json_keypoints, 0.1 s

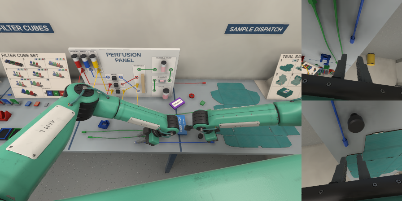R 386 -400 63, -8 -57 -81, 99 -15 1, 22. L 439 -5 64, 11 70 -70, -99 17 1, 22. Base. Camera 131 -16 759, 62 -10 -78, -17 -99 0
{"right": {"points": [396.2, -331.3, 161.1, 365.6, -396.9, 63.1, 407.4, -403.4, 63.5]}, "left": {"points": [425.1, -89.7, 148.7, 417.8, -1.7, 64.7, 459.5, -8.8, 64.3]}, "base": [0.0, 0.0, 0.000]}

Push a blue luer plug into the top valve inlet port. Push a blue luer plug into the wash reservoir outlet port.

{"right": {"points": [395.0, -331.2, 157.2, 364.6, -396.6, 59.1, 406.4, -403.1, 59.5]}, "left": {"points": [425.8, -89.2, 145.5, 417.9, -1.5, 61.3, 459.6, -8.5, 60.7]}, "base": [0.0, 0.2, 0.000]}
